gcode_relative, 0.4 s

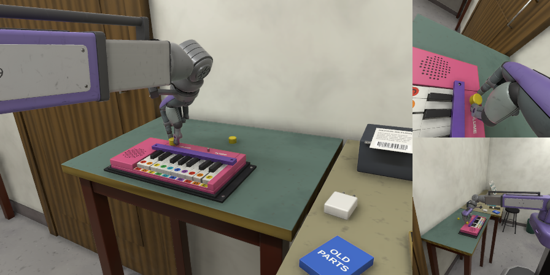R 679 -28 914, -1 1 -100, 59 81 0, 4, tips 15 30 122, 16 64 122, 6 33 77, -8 29 70, -17 31 62. Base. Camera 31 -453 1214, 83 42 -37, 43 -90 -7

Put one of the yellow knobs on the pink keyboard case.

G91 G1 X0.0 Y0.0 Z0.0 A0.0 B0.0 C0.0 S6.9
M100 (thumb) -0.2 -4.3 0.3
M100 (index) -0.1 2.2 0.3
M100 (ring) 0.1 0.0 -1.8
M100 (little) 1.8 0.0 0.0
